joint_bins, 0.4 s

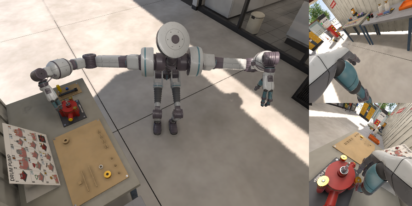R joints -27 73 87 76 112 -89 -58, 440 -852 117, 4 2 -100, 85 52 4, 33, tips 22 31 153, 34 85 154, 9 85 154. L joints 8 78 71 118 88 -97 17, 508 569 259, 0 0 -100, -100 0 0, 119, tips 21 14 152, 30 -130 154, 6 -130 154. Torso joints 275. Base. Camera 1401 -153 1230, -66 1 -75, 2 100 0

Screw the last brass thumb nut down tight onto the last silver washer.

129 130 120 123 132 125 114 72 128 128 128 128 128 128 128 128 128 128 128 128 128 128 128 128 255 128 128 128 128 128 128 128 128 128 128 128 128 128
